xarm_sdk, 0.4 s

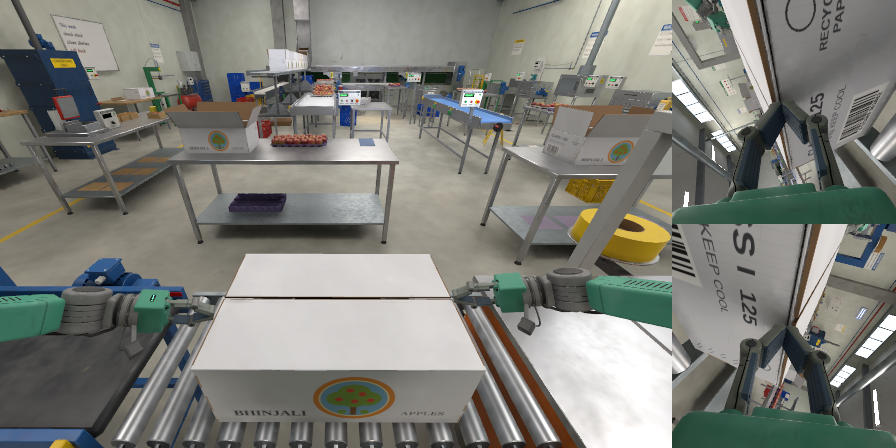R 583 -288 958, 23 91 -34, 9 33 94, 0. L 533 281 958, 25 -90 -34, -9 33 -94, 0. Base. Head 0 31. Camera 135 0 1429, 86 0 -52, 0 -100 0
right.set_servo_cartesian([582.8, -287.8, 958.2, 110.2, -0.1, 165.6])
right.set_gripper_position(0)
left.set_servo_cartesian([533.1, 280.8, 958.1, -110.1, -0.2, -164.4])
left.set_gripper_position(0)
base.move(0.0, 0.0, 0.0)
head.move(0.1, 30.9)

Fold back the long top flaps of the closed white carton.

right.set_servo_cartesian([582.0, -276.3, 958.8, 110.1, -0.1, 165.5])
left.set_servo_cartesian([533.4, 266.8, 958.6, -110.1, -0.1, -164.5])
base.move(0.0, 0.1, 0.0)
